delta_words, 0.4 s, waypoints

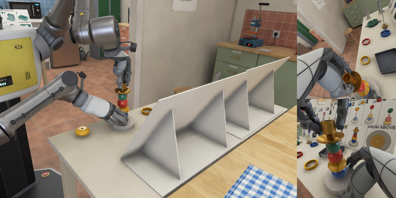R -109 432 788, 35 76 55, 86 -3 -51, 77, tips 11 4 134, 26 98 136, 7 98 135, -11 43 72. L -81 295 804, 0 100 1, -23 1 -97, 27, tips 15 -26 134, 26 -70 136, 6 -69 136, -11 -47 61. Base. Camera 473, 2 40 92, 100 -5 0

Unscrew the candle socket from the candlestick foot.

R left 1 down 7 tipaway 1 tipleft 2 close 1t500500500i500500500m495497502r500500500 L left 2 near 1 cw 51 open 8t500501500i499493500m501492500r500503509 B500500500
